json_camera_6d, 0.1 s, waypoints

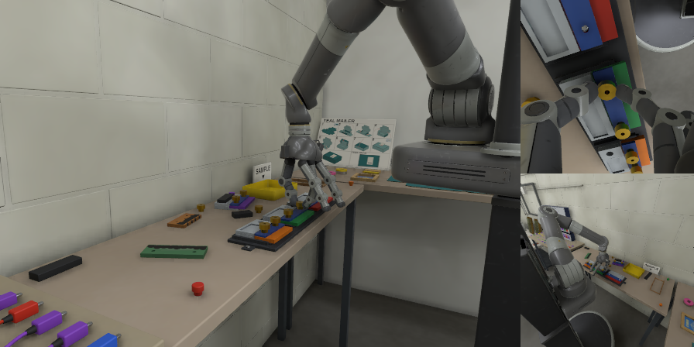R 110 72 964, 3 99 13, 67 8 -74, 20, tips 0 -23 176, 30 111 167, 0 20 178, -30 111 167. Base. Camera 1085, 1 -99 -17
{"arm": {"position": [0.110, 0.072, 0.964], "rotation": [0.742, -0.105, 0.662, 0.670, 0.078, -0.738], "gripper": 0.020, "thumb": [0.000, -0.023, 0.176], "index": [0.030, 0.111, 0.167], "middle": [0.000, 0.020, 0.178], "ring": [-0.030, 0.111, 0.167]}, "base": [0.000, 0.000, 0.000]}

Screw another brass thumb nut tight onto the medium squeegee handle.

{"arm": {"position": [0.111, 0.072, 0.964], "rotation": [0.739, -0.106, 0.665, 0.673, 0.077, -0.735], "gripper": 0.005, "thumb": [0.000, -0.019, 0.175], "index": [0.030, 0.111, 0.167], "middle": [0.000, 0.016, 0.177], "ring": [-0.030, 0.110, 0.168]}, "base": [0.000, 0.000, 0.000]}
